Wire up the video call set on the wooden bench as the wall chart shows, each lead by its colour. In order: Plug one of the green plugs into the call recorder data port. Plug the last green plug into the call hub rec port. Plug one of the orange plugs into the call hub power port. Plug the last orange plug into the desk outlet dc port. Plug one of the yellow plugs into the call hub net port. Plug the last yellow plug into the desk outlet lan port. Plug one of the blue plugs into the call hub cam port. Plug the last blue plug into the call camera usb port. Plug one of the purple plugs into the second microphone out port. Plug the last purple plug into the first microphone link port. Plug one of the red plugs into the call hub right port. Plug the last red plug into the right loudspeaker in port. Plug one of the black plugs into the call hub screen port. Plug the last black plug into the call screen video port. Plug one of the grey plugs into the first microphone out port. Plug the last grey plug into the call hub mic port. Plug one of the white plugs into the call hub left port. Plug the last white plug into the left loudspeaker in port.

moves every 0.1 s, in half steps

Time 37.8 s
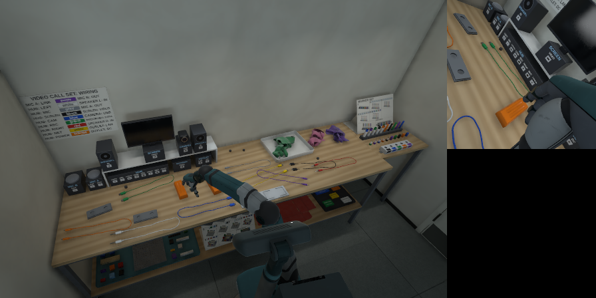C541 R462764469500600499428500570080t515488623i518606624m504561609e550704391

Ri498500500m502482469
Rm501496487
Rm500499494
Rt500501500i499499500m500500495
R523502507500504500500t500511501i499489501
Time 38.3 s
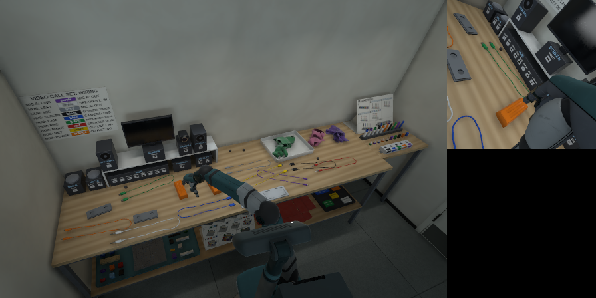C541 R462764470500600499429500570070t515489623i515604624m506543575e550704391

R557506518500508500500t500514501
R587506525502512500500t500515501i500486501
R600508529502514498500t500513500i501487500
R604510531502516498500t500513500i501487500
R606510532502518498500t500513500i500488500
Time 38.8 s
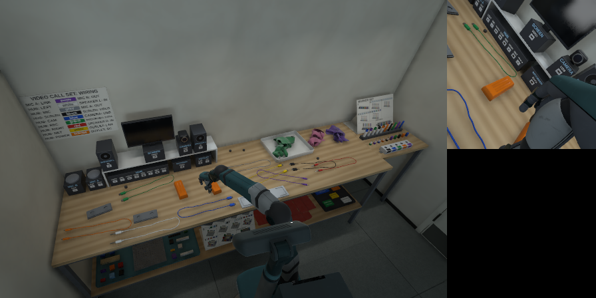C541 R483766476500600501437499577039t515509624i516583625m506544574e559700387

R608508534502518498500t500512500i500488500
R608508534502518498500t500510500i500489500
R608510534502518498500t500508500i500495500
R608510534502520498500t500502500i500496500
R608510534500520498500t500503500
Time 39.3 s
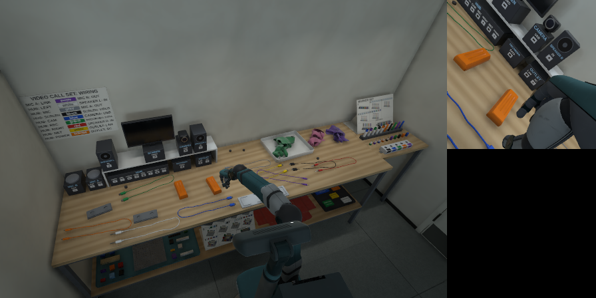C541 R513769485501600502453499588019t515523625i516570625m506543574e568698383

R608510534499520496500t500506499i500492499m500500499
R610508534501520496500t500501500i500499500m500500501
R612508533502520498500m500500501
R612510530502520498500t500498500
R613512525501520496500
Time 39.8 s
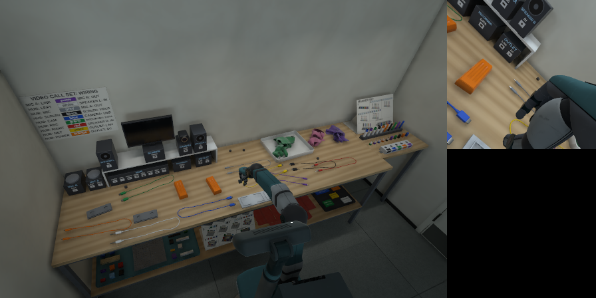C541 R538771492503600502468499595016t515525624i516568625m506543574e573697382

R614510521501520496500
R614508515502520498500
R615510509500522498500
R616510503499520496500
R617510496501520496500
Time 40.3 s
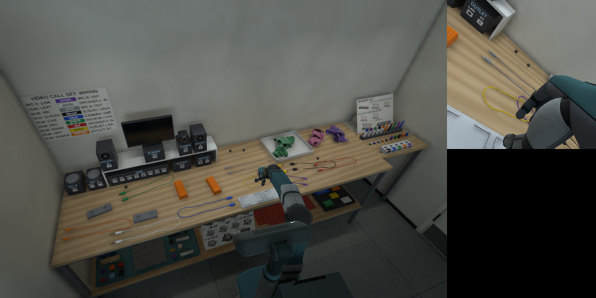C541 R569774495506600502488499599016t515525624i516569625m506543574e576697382

R614510491502520498500
R613510483500522498500
R614510477499522496500
R613510471499522496500
R610508465499522496500
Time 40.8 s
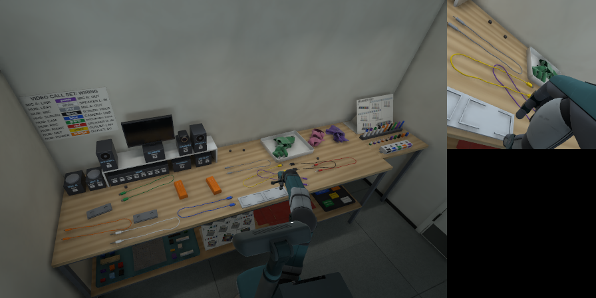C541 R597777489508600501508499600016t515525624i516569625m506543574e580696378

R609510459499522496500
R606510453499522496500
R604508450499522496500
R603508446499522496500
R600508442499524496500
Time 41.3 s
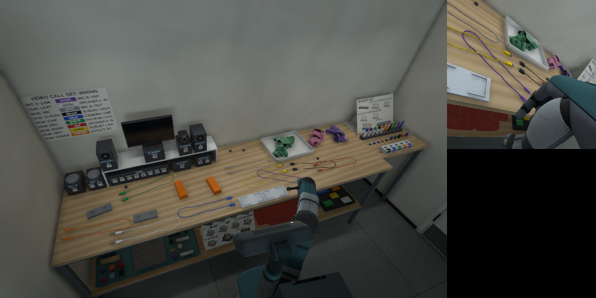C541 R623780477510600499528498596016t515525624i516569625m506543574e581696374

R600508440500524498500
R600508440500524498500
R602510440497524496500
R602510440497524496500
R600508440497522496500
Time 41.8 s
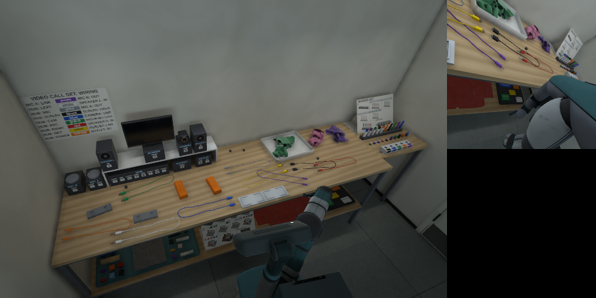C541 R645782464511599496546498589016t515525624i516569625m506543574e583696372

R600508440497522496500
R600508440500524498500
R600510440500524498500
R600508438497522496500
R600508438497520496500
